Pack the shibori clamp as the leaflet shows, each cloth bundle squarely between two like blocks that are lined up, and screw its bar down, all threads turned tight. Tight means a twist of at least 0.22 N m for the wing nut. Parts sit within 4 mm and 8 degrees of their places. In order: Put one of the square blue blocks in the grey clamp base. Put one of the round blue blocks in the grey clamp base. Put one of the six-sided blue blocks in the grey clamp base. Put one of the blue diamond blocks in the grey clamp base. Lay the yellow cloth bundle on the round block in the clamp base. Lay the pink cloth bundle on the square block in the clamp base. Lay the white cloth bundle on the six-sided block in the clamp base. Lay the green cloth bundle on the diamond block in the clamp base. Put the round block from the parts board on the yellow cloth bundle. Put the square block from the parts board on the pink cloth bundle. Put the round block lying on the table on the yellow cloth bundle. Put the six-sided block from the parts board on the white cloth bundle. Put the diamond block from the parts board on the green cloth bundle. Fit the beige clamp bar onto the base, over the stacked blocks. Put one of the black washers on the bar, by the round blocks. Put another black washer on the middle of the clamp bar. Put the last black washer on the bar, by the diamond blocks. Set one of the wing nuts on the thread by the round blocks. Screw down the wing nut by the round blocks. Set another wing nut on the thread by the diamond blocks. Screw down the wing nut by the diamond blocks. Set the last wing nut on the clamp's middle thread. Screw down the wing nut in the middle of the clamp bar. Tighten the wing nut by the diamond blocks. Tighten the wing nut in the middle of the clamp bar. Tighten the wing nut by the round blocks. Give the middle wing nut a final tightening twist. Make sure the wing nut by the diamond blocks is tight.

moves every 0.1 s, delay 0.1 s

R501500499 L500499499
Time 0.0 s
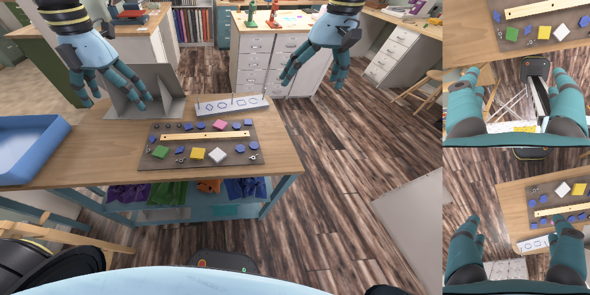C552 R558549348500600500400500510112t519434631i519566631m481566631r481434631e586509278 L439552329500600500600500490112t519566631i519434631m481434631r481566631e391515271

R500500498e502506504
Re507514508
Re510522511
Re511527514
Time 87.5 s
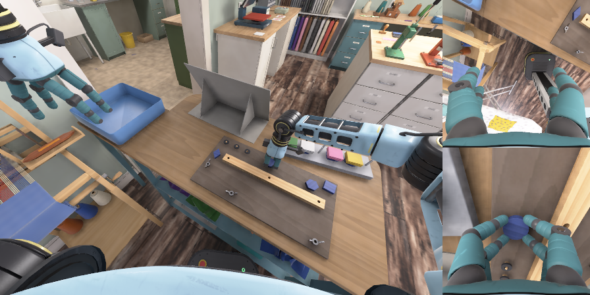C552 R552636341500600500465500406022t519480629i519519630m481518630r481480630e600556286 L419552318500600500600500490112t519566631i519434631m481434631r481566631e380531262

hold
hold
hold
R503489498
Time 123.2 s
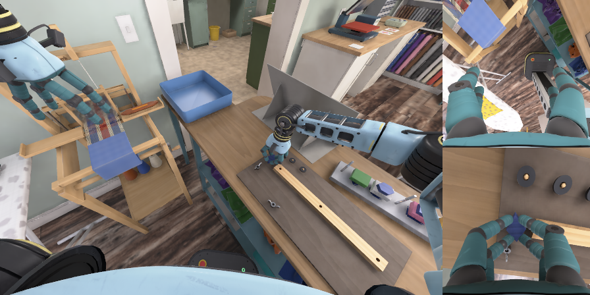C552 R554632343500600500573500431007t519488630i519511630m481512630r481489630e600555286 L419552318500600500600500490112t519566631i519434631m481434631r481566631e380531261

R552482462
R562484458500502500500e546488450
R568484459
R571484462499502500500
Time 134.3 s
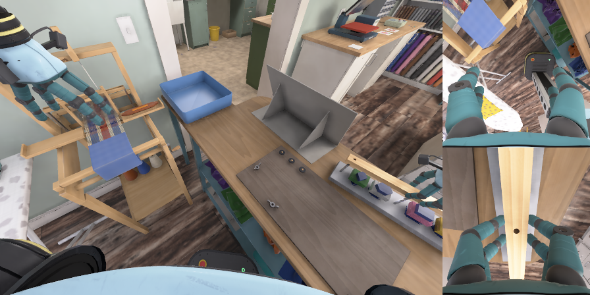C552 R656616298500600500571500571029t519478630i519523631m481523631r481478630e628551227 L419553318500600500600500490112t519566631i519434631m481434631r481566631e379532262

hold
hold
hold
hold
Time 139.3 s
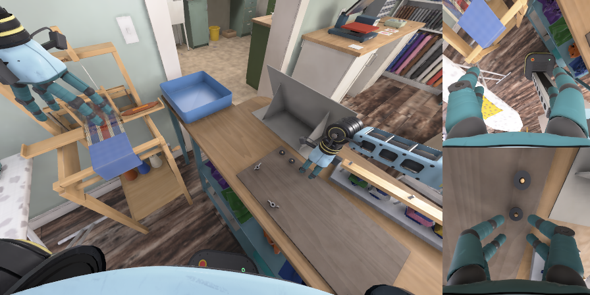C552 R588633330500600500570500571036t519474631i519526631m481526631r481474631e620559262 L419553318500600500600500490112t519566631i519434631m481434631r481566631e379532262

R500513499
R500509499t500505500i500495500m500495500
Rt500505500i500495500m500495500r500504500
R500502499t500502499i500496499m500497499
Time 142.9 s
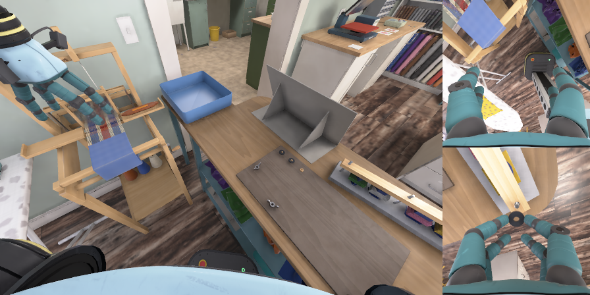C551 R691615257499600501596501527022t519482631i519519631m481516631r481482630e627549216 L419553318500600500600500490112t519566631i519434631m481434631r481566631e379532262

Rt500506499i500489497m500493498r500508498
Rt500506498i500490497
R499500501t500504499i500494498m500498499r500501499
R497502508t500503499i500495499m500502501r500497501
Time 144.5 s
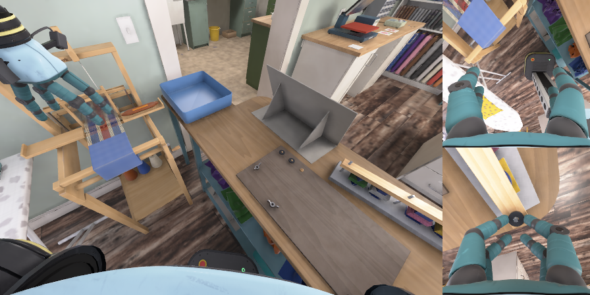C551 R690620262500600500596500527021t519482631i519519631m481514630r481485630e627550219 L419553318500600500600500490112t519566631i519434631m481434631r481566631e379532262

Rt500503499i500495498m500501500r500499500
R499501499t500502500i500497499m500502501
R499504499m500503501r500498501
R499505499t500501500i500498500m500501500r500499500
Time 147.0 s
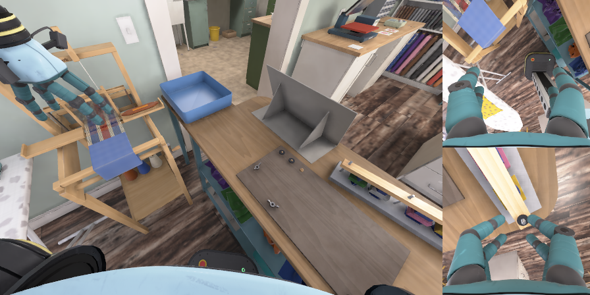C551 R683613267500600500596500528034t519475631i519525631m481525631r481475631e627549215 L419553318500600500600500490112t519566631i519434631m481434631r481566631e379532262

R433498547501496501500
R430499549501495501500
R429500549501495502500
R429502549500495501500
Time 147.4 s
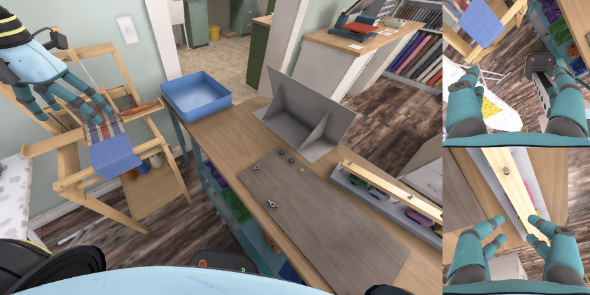C551 R663612281501600500595499532036t519474631i519526631m481526631r481474631e626549214 L419553318500600500600500490112t519566631i519434631m481434631r481566631e379532262

R430505549500495501500
R430508550500494501500
R430511550501494501500
R430512549501494501500
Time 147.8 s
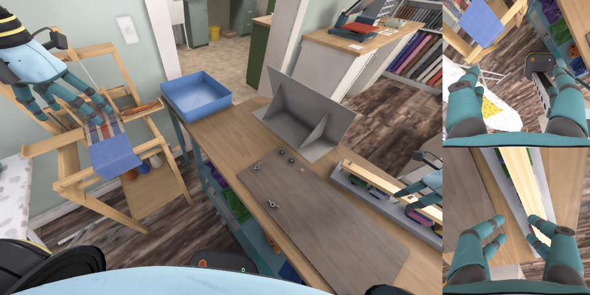C551 R641613297501600499593499537036t519474631i519526631m481526631r481474631e628549222 L419553318500600500600500490112t519566631i519434631m481434631r481566631e379532262

R430512549501495501500
R430513548501495501500
R431516548501495501500e492510559
R432519548501495501500e487509561
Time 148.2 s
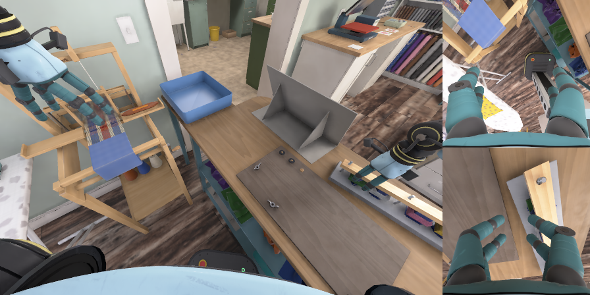C552 R619617313501600499591500542036t519474631i519526631m481526631r481474631e628553237 L419553318500600500600500490112t519566631i519434631m481434631r481566631e379532262

R433521547501495501500
R435521546501495500500
R440521542501496500500
R446519538501497500500
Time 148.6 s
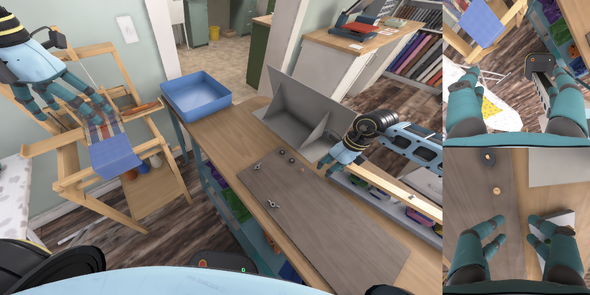C552 R598624328500600499588500547036t519474631i519526631m481526631r481474631e623556257 L419553318500600500600500490112t519566631i519434631m481434631r481566631e379532262

R456516531
R465512524501498501500
R478508515
hold
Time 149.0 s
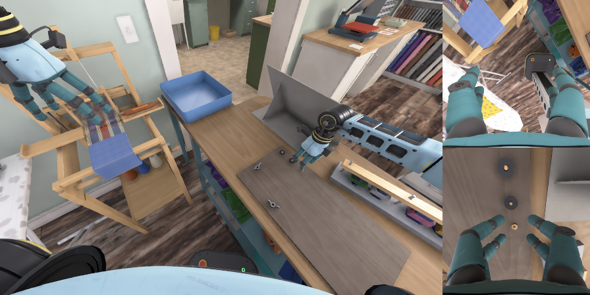C552 R584629338500600499587500549036t519474631i519526631m481526631r481474631e615559271 L419553318500600500600500490112t519566631i519434631m481434631r481566631e379532261

hold
hold
hold
hold
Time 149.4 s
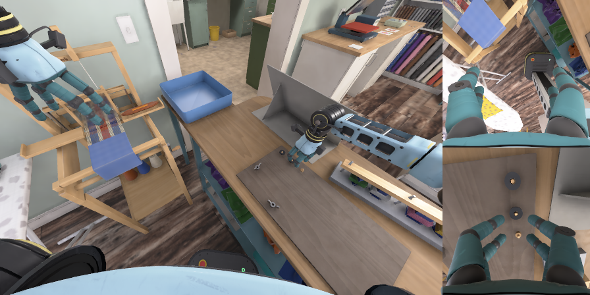C552 R579630341500600500586501550036t519474631i519526631m481526631r481474631e613560273 L419553318500600500600500490112t519566631i519434631m481434631r481566631e379532261

hold
hold
R501499499
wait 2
R501507498
R501514497500500499500
R501519497
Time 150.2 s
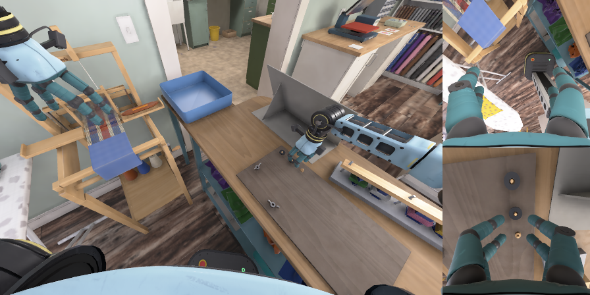C552 R580630341500600500586500550036t519474631i519526631m481526631r481474631e613560273 L419553318500600500600500490112t519566631i519434631m481434631r481566631e379532262

R501518498t500505500i500495500m500496500r500505500
R500514499
R500509499t500505500i500495500m500496500r500505500
Rt500504500i500495500m500496500r500505500
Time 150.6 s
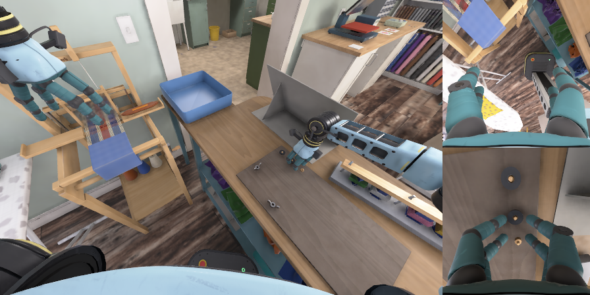C552 R580636340500600499586500550029t519478631i519523631m481523631r481477631e612562273 L419553318500600500600500490112t519566631i519434631m481434631r481566631e379532262

Rt500503500m500496500
Ri500497499r500504499
Rt500505498i500492497m500493498r500508497
Rt500509497i500486495m500488496r500513495
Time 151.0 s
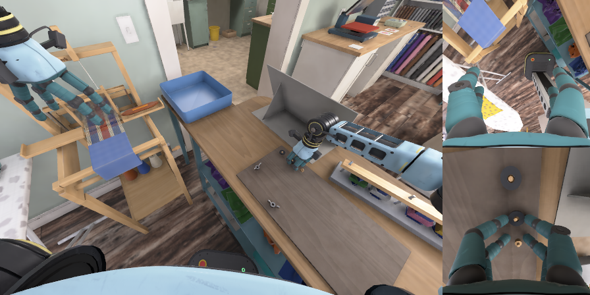C552 R580637340500600500586500550023t519481631i519520631m481519631r481482631e612563274 L419553318500600500600500490112t519566631i519434631m481434631r481566631e379532262

Ri500486495r500512495
R500496499t500510497i500485495m500491497r500509497
R500491499t500509497i500487496m500496499r500504499
R501486497t500507498i500489497m500500501r500499501
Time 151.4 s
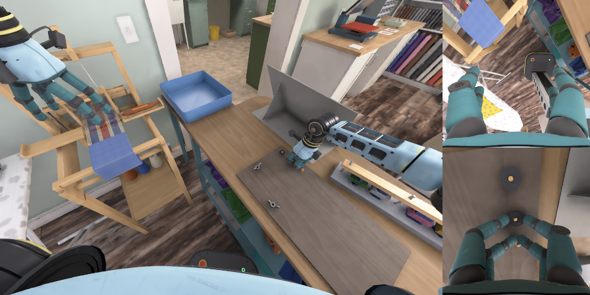C552 R580637340500600500586500550020t518482630i519518630m481508627r481494626e612563273 L419553318500600500600500490112t519566631i519434631m481434631r481566631e379532262

R503483495t500505499i500491498m500503502r500497502
R511482485t500504499i500493498m500505501r500495502
R522481471t500503500i500495499m500506502r500494503
R535482456t500502500i500496499m500506502r500494502
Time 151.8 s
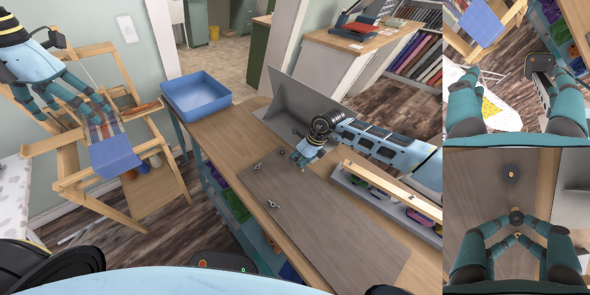C552 R582632338501600500586500550021t518482631i519519631m481511629r481491628e614561272 L419553318500600500600500490112t519566631i519434631m481434631r481566631e379532261

R547482445i500497499m500505501r500495501
R556483440t500502499i500498499m500504501r500496501
R562483440
R565483442t500501500m500502501r500498501
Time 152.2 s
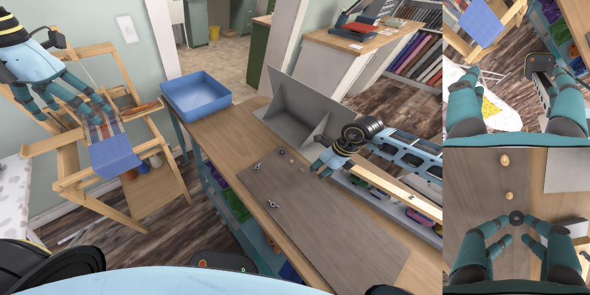C552 R596626322500600501586499550022t518482631i519520631m481517630r481485630e624557255 L419553318500600500600500490112t519566631i519434631m481434631r481566631e379532262

R569483445t500502500i500495499m500499500r500501500
R572483449t500504499i500492498m500496499r500504499
R575483454i500493498
R578483458i500495499m500498499r500502499
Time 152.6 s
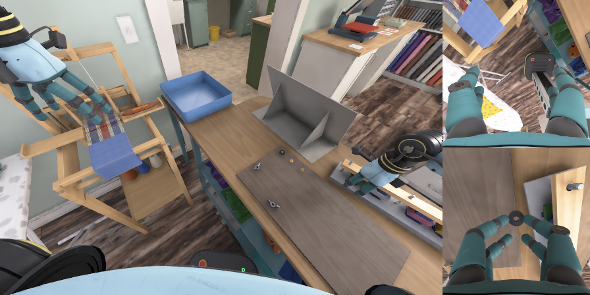C552 R618621306500600501586500551021t518482631i519519631m481516630r481487630e628552233 L419553318500600500600500490112t519566631i519434631m481434631r481566631e379532262

R579483463i500496499m500501500r500499500
R578484469t500503499i500497499
R573486475m500503501r500497501
R563489480t500502500i500497500
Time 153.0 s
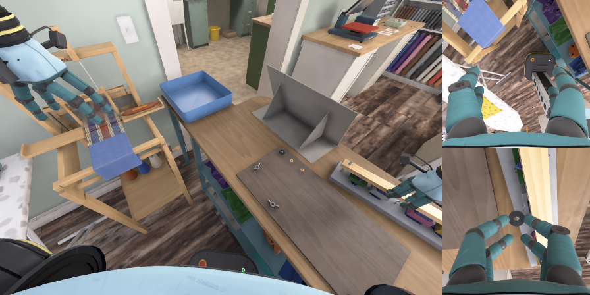C551 R640617296500600500586500550021t518482631i519519631m481515630r481487630e628549221 L419553318500600500600500490112t519566631i519434631m481434631r481566631e379532262

R552492485t500501500
R537495490
Ri500497499m500501500r500499500
R509499497
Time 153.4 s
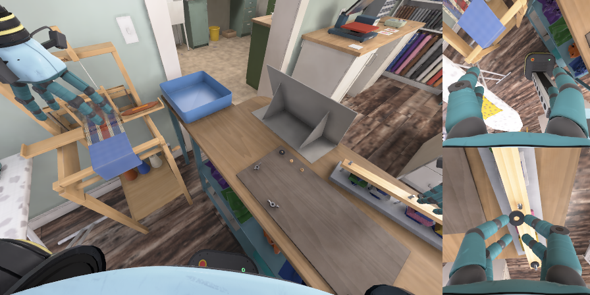C552 R658614291499600500586500550022t518482631i519520632m481517631r481485630e628549221 L419553318500600500600500490112t519566631i519434631m481434631r481566631e379532262

hold
Rm500501500
hold
Rr500499500
hold
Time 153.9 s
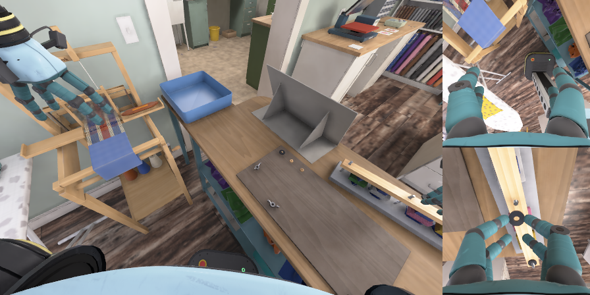C552 R660614290500600500586500550022t518482631i519520631m481519631r481484630e628549221 L419553318500600500600500490112t519566631i519434631m481434631r481566631e379531262

R499499500
hold
Rt500502499i500496499m500499500r500501500
hold
R499499499t500503499m500498500r500502500
Ri500494498m500497499r500503499
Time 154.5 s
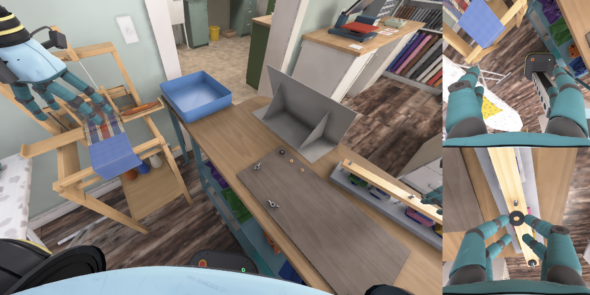C552 R660614291500600500586500550022t518482631i519520631m481518631r481484630e628549222 L419553318500600500600500490112t519566631i519434631m481434631r481566631e379531262

Rt500504499
R498500500t500503500i500495499m500499500r500501500
R495502506i500496499
R491505512t500502499m500501500r500499500
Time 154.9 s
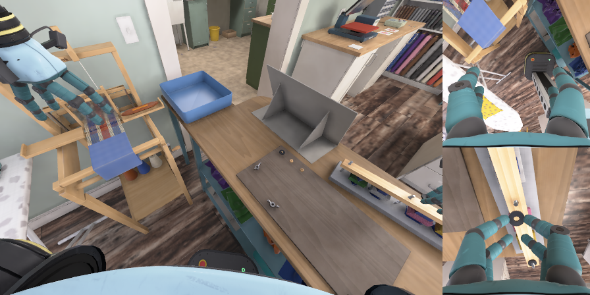C552 R660614291500600500586500550021t518482631i519519631m481516630r481486630e628549222 L419553318500600500600500490112t519566631i519434631m481434631r481566631e379531262

R491507512t500502499i500497499m500502500r500499500
R494508507r500498500
R497508502
R499507500
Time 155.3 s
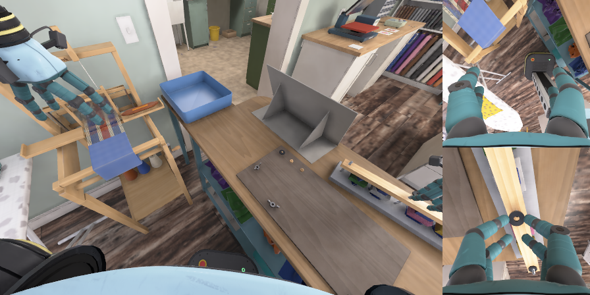C552 R658616294500600500586500550022t518482631i519519631m481517630r481485630e628550224 L419553318500600500600500490112t519566631i519434631m481434631r481566631e379531262

R499507499t500503499i500495499m500498500r500502500
R499507499t500504499i500493498m500497499r500503499
Rm500496499r500504499
Rm500498499r500502499
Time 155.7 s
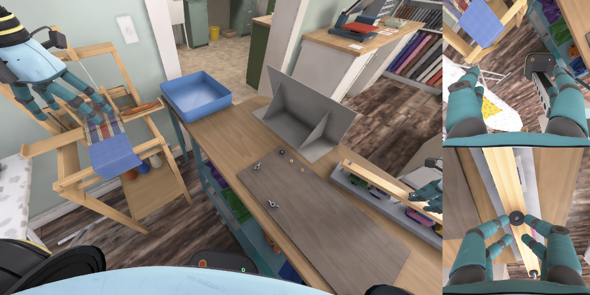C552 R658619294500600500586500550021t518482631i519519631m481516630r481486630e628550225 L419553318500600500600500490112t519566631i519434631m481434631r481566631e379532262

Rt500503499i500495498m500500501r500500501
Rt500502499i500496499m500502501r500498501
hold
Rt500502500i500497500m500502501r500498501
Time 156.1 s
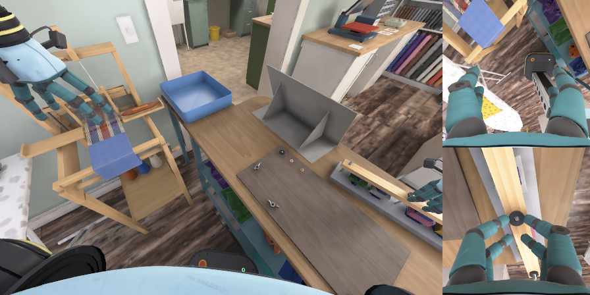C552 R658619294500600500586500550021t518482631i519519631m481516630r481487630e628550225 L419553318500600500600500490112t519566631i519434631m481434631r481566631e379531262

R500501499
R500504499m500501500r500499500
R499505499t500501500i500498500
Rt500500499i500500499m500499500r500501500
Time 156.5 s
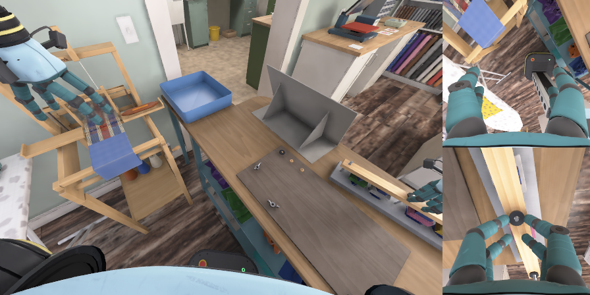C552 R658620294500600500586500550022t518482631i519520632m481517631r481485631e628550225 L419553318500600500600500490112t519566631i519434631m481434631r481566631e379531262

Rt500498500i500502500m500502500r500498500
Rt500495500i500504500m500504500r500496500
Rt500493500i500506500m500508500r500491500
R500500500t500495499i500505499m500509500r500492500
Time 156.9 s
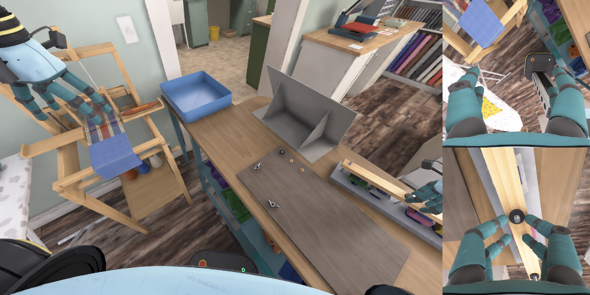C552 R658620294500600500586500550027t518479631i519522632m481519630r481483631e628550225 L419553318500600500600500490112t519566631i519434631m481434631r481566631e379532262

Rt500498499i500502499m500508500r500494500
Rm500506500
Rt500500501m500505501
Rm500503501r500499500
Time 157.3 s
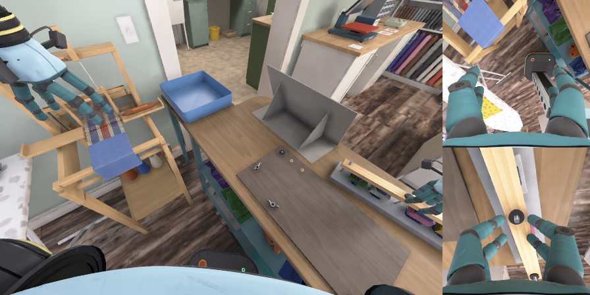C552 R658621294500600500586500550034t519475630i519525631m481526630r481476631e628550225 L419553318500600500600500490112t519566631i519434631m481434631r481566631e379531262

hold
Rm500501501
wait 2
R500490499m500500501
R498481499
R492475501m500498500
R482478503
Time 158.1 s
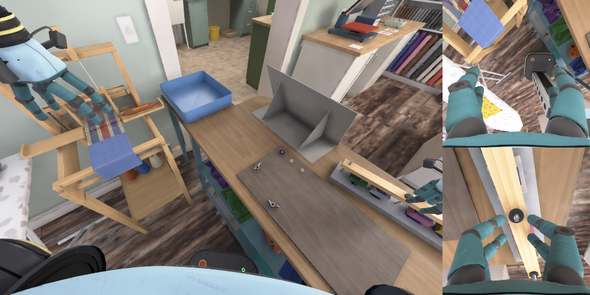C552 R658618294500600500586500550034t518475631i519525631m481528632r481475631e628550224 L419553318500600500600500490112t519566631i519434631m481434631r481566631e379531262

R467487508m500498499
R453497513t500499499i500501500m500500499r500498500
R440505519
R432509523t500499500
